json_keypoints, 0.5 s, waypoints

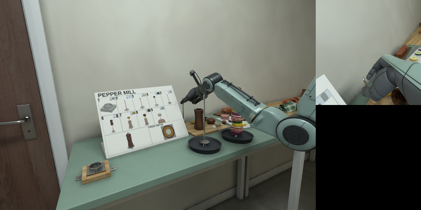R 619 -406 166, 80 -18 -57, -22 -98 0, 14, tips 20 32 149, 21 79 150, 8 53 90, -13 49 80. Base. Camera 404 488 325, 40 -90 -19, -92 -39 -6
{"arm": {"points": [523.1, -384.9, 234.7, 622.9, -389.3, 166.0, 615.4, -422.9, 166.0], "thumb": [19.6, 32.3, 148.9], "index": [20.5, 79.1, 149.8], "middle": [8.0, 52.6, 89.8], "ring": [-13.5, 48.8, 79.8]}, "base": [0.0, 0.0, 0.000]}

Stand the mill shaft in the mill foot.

{"arm": {"points": [527.9, -386.3, 234.5, 627.6, -391.6, 165.9, 620.5, -423.6, 165.8], "thumb": [19.6, 35.3, 148.9], "index": [20.8, 80.2, 149.7], "middle": [7.9, 52.0, 89.5], "ring": [-13.5, 48.8, 79.9]}}
